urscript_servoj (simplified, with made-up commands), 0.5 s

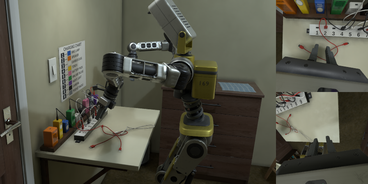R joints 122 75 -121 106 118 -83 26, 377 -313 213, -10 34 -94, 0 -94 -34, 27. L joints 108 33 -126 119 63 -63 85, 446 136 115, 42 5 -91, -15 -98 -12, 25. Torso joints 424. Base. Camera -22 1434 672, 19 -94 -29, -98 -21 3
right: servoj([2.1262, 1.3038, -2.1185, 1.8495, 2.0561, -1.4516, 0.4547])
right: rq_move(192)
left: servoj([1.8770, 0.5778, -2.1909, 2.0784, 1.0915, -1.0911, 1.4809])
left: rq_move(198)
set_torso([0.424])
set_base([0.000, 0.000, 0.0000])

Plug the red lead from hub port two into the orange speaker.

right: servoj([2.1252, 1.3038, -2.1193, 1.8492, 2.0552, -1.4505, 0.4539])
left: servoj([1.9387, 0.4855, -2.2213, 2.0283, 1.5079, -1.2499, 0.8545])
set_base([0.000, 0.000, -0.0004])
